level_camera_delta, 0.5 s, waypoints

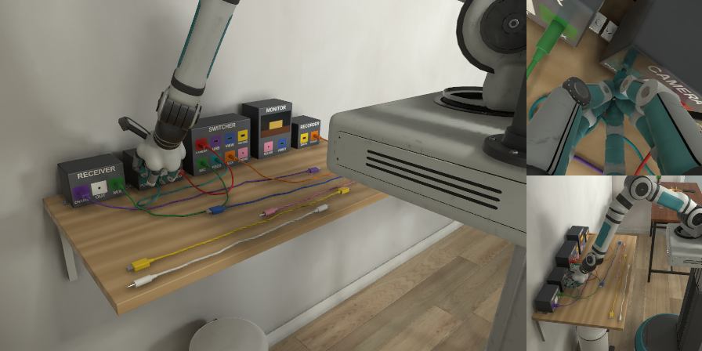R -262 366 890, -40 77 50, 89 19 42, 6, tips 0 -10 147, 10 -3 148, 5 8 148, -7 11 147, -11 -4 148. Base. Camera 1336, 0 38 93, 100 -1 0

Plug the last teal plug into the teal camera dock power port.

R495498506500500500494t500505499i495502496m494494496r503494496l508503496 B500500500
